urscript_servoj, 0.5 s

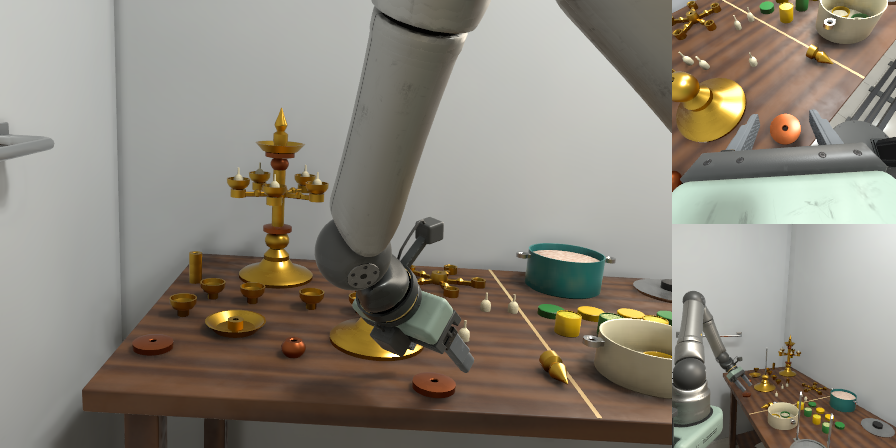R joints -43 40 -28 125 -42 42 -36, 432 -34 54, 2 -73 -68, -100 -4 0, 72. Torso joints 481. Base. Camera -4 566 376, 71 -67 -23, -68 -73 5
servoj([-0.7499, 0.7006, -0.4954, 2.1792, -0.7391, 0.7352, -0.6336])
rq_move(89)
set_torso([0.481])
set_base([0.000, 0.000, 0.0000])

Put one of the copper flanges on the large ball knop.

servoj([-0.7441, 0.7856, -0.4817, 2.1650, -0.7423, 0.6795, -0.5832])
set_base([0.000, 0.000, 0.0004])
